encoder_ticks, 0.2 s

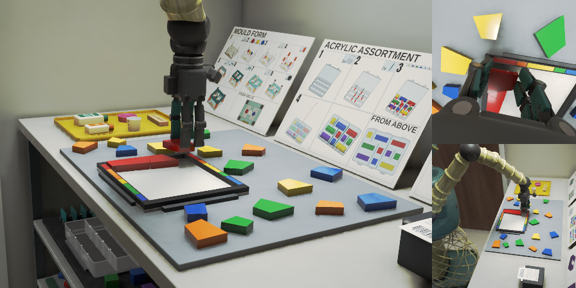R joints 141 -1 22 102 -19 -43 53, 725 -24 928, 0 0 -100, -35 -94 0, 52. Torso joints 558. Base. Camera -28 -915 1236, 66 70 -27, 73 -68 3
3655,2039,2297,3211,1827,1564,2647,52,558,0,0,2048

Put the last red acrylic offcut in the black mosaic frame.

3651,2038,2296,3209,1826,1566,2646,43,558,0,0,2048
